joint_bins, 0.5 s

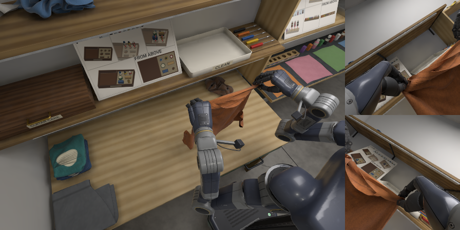R joints -17 43 -21 134 -12 -92 15, 445 -6 490, 72 25 -65, 61 21 76, 0, tips 16 37 125, 22 51 126, 8 51 127, -12 47 122, -28 48 109. L joints 58 43 -15 128 70 -80 -6, 448 268 492, 72 -27 -64, -60 23 -77, 0, tips 12 -43 123, 22 -48 125, 1 -50 127, -13 -47 121, -28 -49 109. Torso joints 677. Base. Camera 118 536 1063, 50 -23 -84, -44 -90 -1

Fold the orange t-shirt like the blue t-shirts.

129 129 129 129 130 127 127 0 128 128 128 128 128 128 128 128 128 128 128 128 128 128 128 129 127 129 127 130 128 126 0 128 128 128 128 128 128 128 128 128 128 128 128 128 128 128 128 128 128 128
